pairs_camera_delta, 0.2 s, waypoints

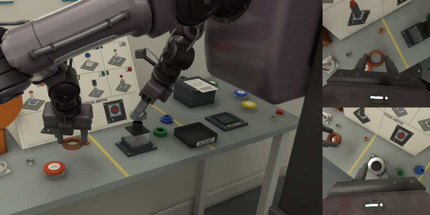R -64 10 1093, -52 70 49, 30 -39 87, 51. L -231 82 995, -8 64 76, 100 5 6, 51. Base. Camera 594, 7 -90 -42

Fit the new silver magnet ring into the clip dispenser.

R: position x=-1 y=+11 z=+2 rotation rx=+0.0 ry=-0.5 rz=-0.3 grip=-8 | L: position x=+1 y=+3 z=+1 rotation rx=-0.1 ry=-0.1 rz=+0.0 grip=-8 | base forward=+0 left=+0 turn_left=+0.0
